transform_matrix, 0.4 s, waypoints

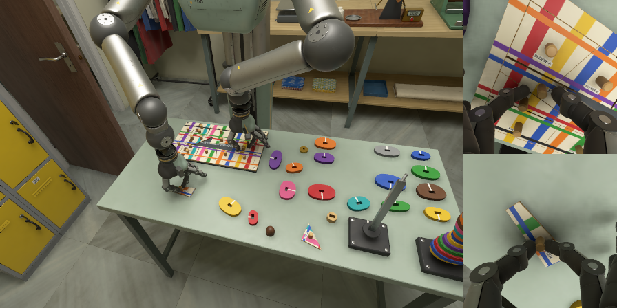R 553 13 807, 0 -1 -100, -93 37 -1, 7, tips 0 -13 145, 23 89 139, 0 12 146, -23 90 139. L 301 145 813, 1 0 -100, 53 -85 0, 25, tips 0 23 145, 23 -89 139, 0 -20 147, -23 -90 138. Base. Camera 926 450 1478, -61 -35 -71, -42 90 -10
right matrix: -0.370 -0.929 0.005 0.553 -0.929 0.370 -0.010 0.013 0.008 -0.008 -1.000 0.807; gripper: 0.007; thumb: 0.000 -0.013 0.145; index: 0.023 0.089 0.139; middle: 0.000 0.012 0.146; ring: -0.023 0.090 0.139
left matrix: 0.846 0.532 0.008 0.301 0.532 -0.846 -0.001 0.145 0.006 0.005 -1.000 0.813; gripper: 0.025; thumb: 0.000 0.023 0.145; index: 0.023 -0.089 0.139; middle: 0.000 -0.020 0.147; ring: -0.023 -0.090 0.138
base: 0.000 0.000 0.000

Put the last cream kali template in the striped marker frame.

right matrix: -0.363 -0.932 0.006 0.553 -0.932 0.363 -0.009 0.013 0.006 -0.009 -1.000 0.822; gripper: 0.000; thumb: 0.000 -0.005 0.141; index: 0.023 0.081 0.144; middle: 0.000 0.000 0.141; ring: -0.023 0.086 0.142
left matrix: 0.846 0.533 0.008 0.305 0.533 -0.846 -0.001 0.147 0.006 0.005 -1.000 0.828; gripper: 0.027; thumb: 0.000 0.024 0.145; index: 0.023 -0.102 0.130; middle: 0.000 -0.021 0.147; ring: -0.023 -0.102 0.129
